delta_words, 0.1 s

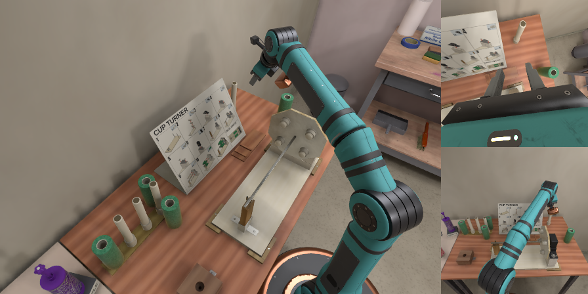R 150 615 890, -20 88 43, 61 -23 76, 46. Base. Camera 948, 1 76 65, 100 -2 0

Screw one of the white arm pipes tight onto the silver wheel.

R left 32 down 25 away 73 tipnear 6 cw 11 tipleft 12 B500500500
